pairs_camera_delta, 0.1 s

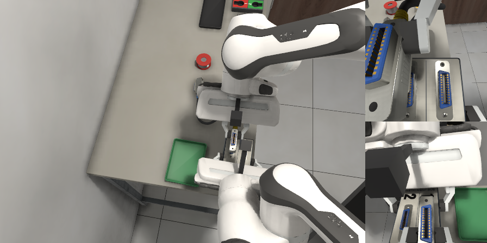R 132 31 733, -5 96 29, -98 -11 18, 17. L 144 104 767, 14 -48 87, 98 16 -7, 75. Camera 852, -7 -40 -91

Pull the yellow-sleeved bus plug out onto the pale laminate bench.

R: position x=+0 y=-1 z=+6 rotation rx=+0.1 ry=+0.0 rz=+0.0 grip=-16 | L: position x=-25 y=+1 z=+5 rotation rx=-2.9 ry=+0.0 rz=+0.2 grip=-10
